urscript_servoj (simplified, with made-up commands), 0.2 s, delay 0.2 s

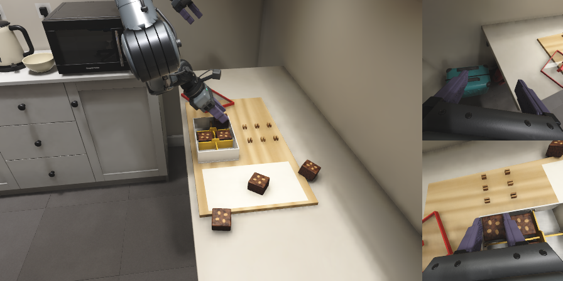R joints 2 46 -77 105 56 -54 -128, 326 -264 86, 62 -21 -76, -33 -94 0, 43. L joints 21 66 -43 84 -36 14 -136, 523 385 221, 49 -54 -68, -74 -67 0, 94. Torso joints 653. Base. Camera -89 -1013 626, 36 71 -61, 89 -45 0
right: servoj([0.0386, 0.8015, -1.3506, 1.8329, 0.9716, -0.9432, -2.2359])
right: rq_move(138)
left: servoj([0.3670, 1.1460, -0.7425, 1.4691, -0.6215, 0.2389, -2.3785])
left: rq_move(0)
set_torso([0.653])
set_base([0.000, 0.000, 0.0000])

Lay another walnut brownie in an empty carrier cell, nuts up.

right: servoj([0.0365, 0.7932, -1.3478, 1.8083, 0.9535, -0.9314, -2.2159])
right: rq_move(114)
